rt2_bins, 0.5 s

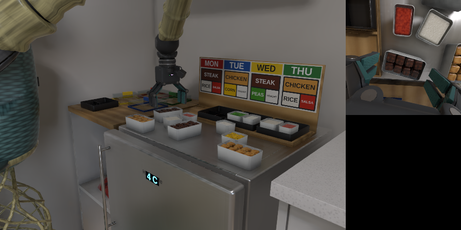R 638 -49 60, 1 0 -100, -100 7 -1, 112. Base. Camera 76 -925 315, 53 80 -27, 83 -56 -1

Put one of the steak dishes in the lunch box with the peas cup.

0 128 128 122 128 128 128 0 128 128 128
